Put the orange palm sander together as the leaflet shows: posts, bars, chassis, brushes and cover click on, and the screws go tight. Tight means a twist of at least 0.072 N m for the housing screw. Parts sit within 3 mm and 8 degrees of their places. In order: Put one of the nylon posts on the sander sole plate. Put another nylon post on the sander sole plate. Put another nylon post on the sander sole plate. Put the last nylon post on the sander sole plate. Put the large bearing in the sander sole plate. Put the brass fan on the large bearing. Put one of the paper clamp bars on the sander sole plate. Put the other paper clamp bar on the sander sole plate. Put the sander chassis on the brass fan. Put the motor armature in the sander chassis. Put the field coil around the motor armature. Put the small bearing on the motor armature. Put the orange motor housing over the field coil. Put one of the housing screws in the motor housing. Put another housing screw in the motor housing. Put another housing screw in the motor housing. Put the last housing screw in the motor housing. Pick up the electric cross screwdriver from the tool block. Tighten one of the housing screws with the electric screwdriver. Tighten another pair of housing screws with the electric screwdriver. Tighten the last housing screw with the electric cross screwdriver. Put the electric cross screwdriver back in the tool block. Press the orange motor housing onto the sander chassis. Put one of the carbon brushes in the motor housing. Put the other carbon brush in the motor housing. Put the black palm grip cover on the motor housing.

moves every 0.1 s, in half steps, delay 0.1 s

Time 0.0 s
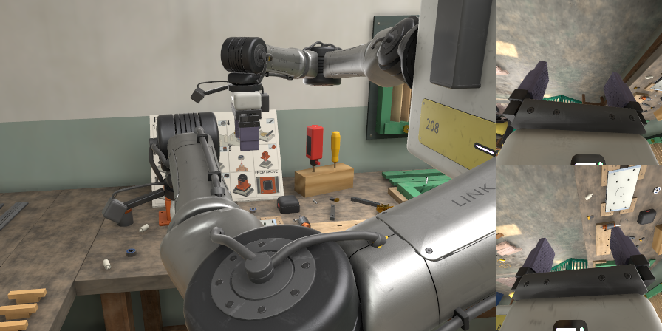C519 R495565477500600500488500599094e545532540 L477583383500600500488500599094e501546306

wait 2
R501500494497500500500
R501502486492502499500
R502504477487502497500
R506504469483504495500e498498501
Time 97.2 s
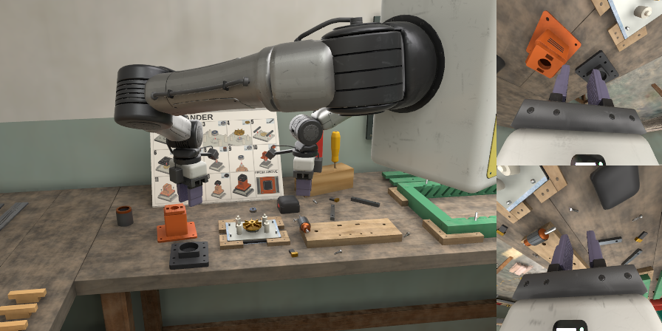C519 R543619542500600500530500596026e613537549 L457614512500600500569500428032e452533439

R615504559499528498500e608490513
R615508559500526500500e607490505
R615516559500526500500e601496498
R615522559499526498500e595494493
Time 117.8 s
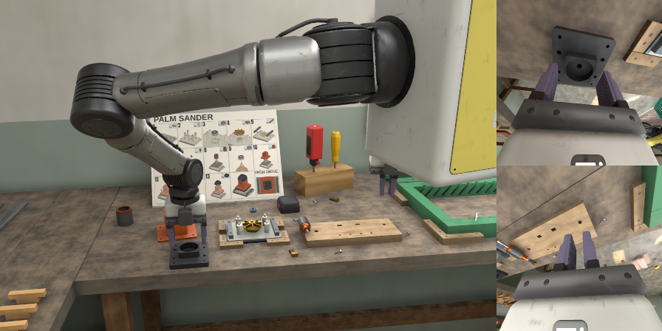C519 R587614520500600500598500482015e662540534 L457632489500600500599500511065e438533430

hold
hold
L500512500
L500524500
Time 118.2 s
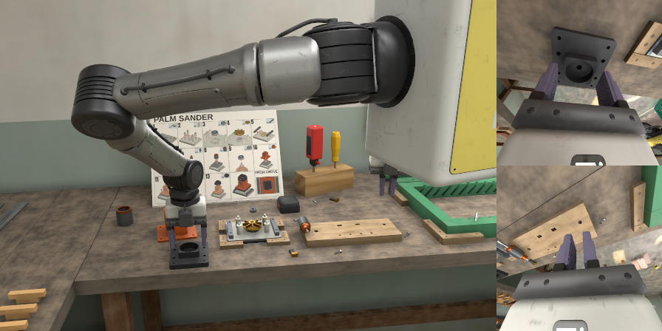C519 R587614520500600500598500482015e662540534 L457632489500600500599500511065e438533430

L500528500
L500524500
L500514500
L500506500500500500460
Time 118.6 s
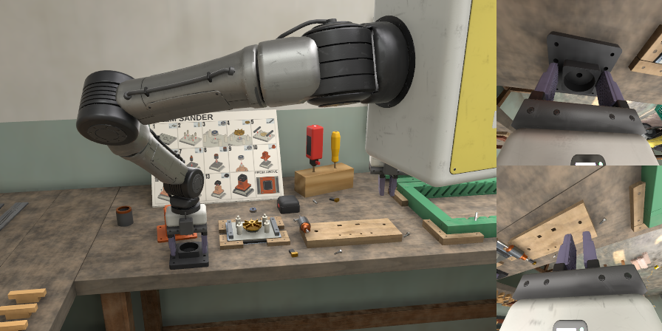C519 R587614520500600500598500482015e662540534 L457637489500600500599500511065e439536432

L500502500500500500460
L500502500500500500460
L500500500500500500460
L500500500500500500460
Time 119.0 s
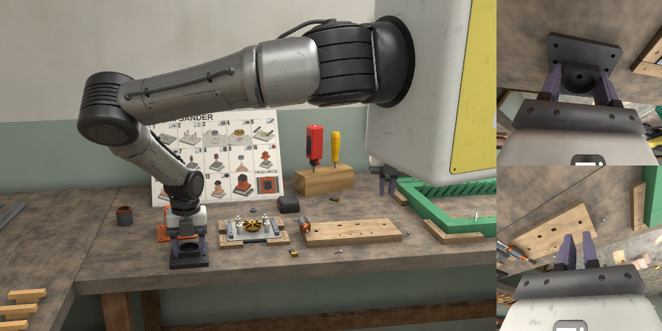C519 R587614520500600500598500482015e662540534 L457638489500600500599500511050e439536432

L500500500500500500490
L500496500500500500490
L501474502500500500490
L507450505
L532432523e496466508
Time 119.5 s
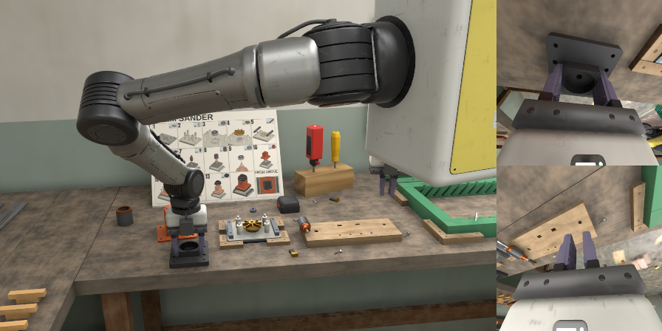C519 R587614520500600500598500482015e662540534 L458634490500600501599500511050e438534430

L562426545e505472535
L587438563e516484561
L598456570499502498500
L605470575
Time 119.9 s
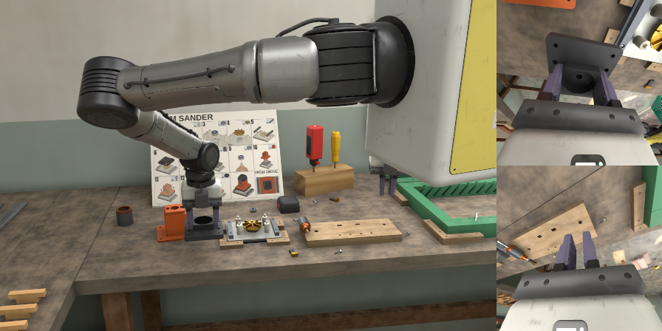C519 R587614520500600500598500482015e662540534 L472620500500600500599500511050e441529442

L605482575
L594500565e550512591
L577518553
L544526532
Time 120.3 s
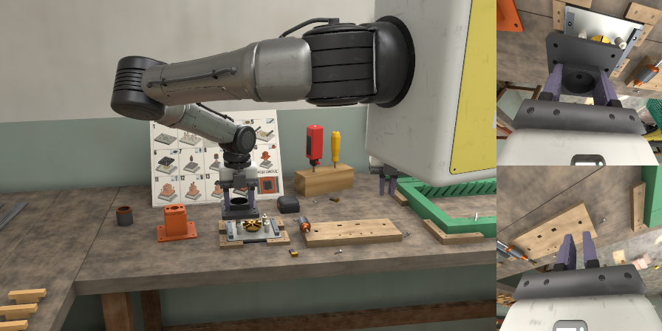C519 R587614521500600500598500482015e662540534 L493618515500600500599500510050e451532460

L516528510
L500520500
L498512501
hold
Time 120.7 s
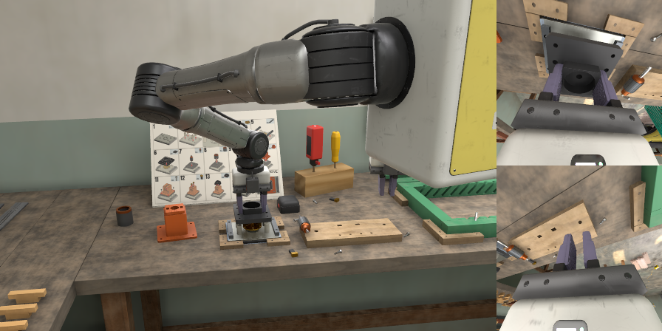C519 R587614520500600500598500482015e662540534 L496623517500600500599500510050e453535463

hold
hold
L500502500
L503504500501500502500
L503506500
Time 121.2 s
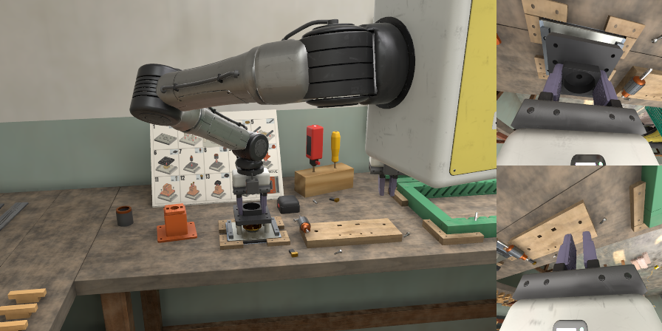C519 R587614520500600500598500482015e662540534 L496624518500600500599500510050e453536463

L500506500
L497506500
L500508500
L500510500
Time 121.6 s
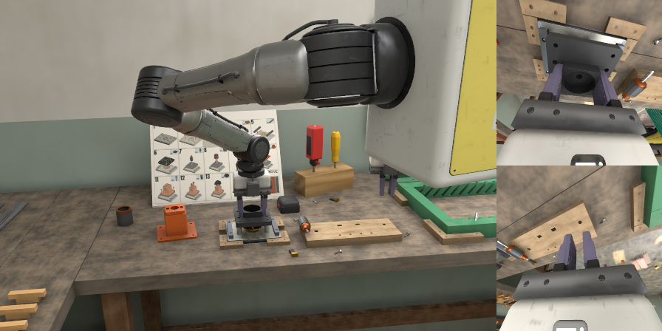C519 R587614520500600500598500482015e662540534 L496626518500600501599500510050e454537463

L500512500
L499516496
L500522490497500500500
L500532487
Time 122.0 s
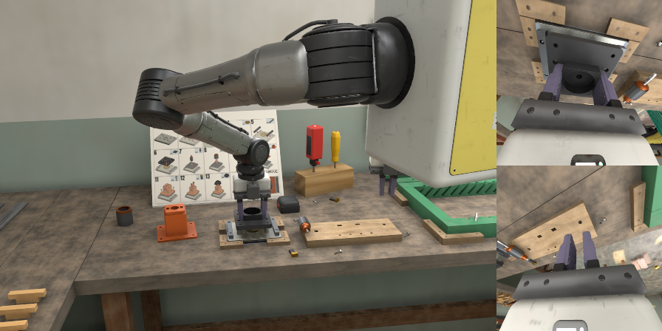C519 R586614521500600500598500482015e662540534 L497627518500600501599500510050e454538463

L500540484496500501500
L500540484
L499538486
L500522490498500501500
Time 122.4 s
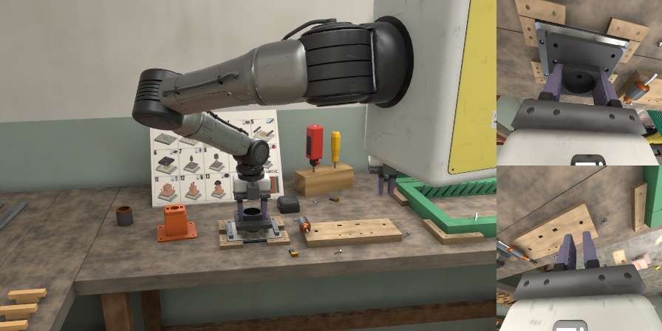C519 R586614521500600500598500482015e662540534 L497628518500600500600500510050e454538463

L500506497500500500500
L499502498
L500502500
hold
